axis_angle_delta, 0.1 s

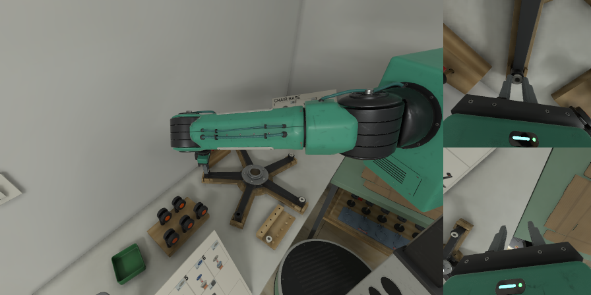R 452 -207 167, 0 0 -100, -45 -89 1, 47. L 570 505 80, -1 0 -100, -92 39 1, 23. Base. Camera -168 610 852, 74 -19 -65, -30 -95 -5

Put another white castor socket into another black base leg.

right position: 0.0 0.0 0.0; rotation: 0.35 0.94 -0.07 0.1
left position: 0.1 0.0 -0.5; rotation: 0.71 0.68 -0.16 0.1; gripper: 0.0
base: 0.0 0.0 0.0
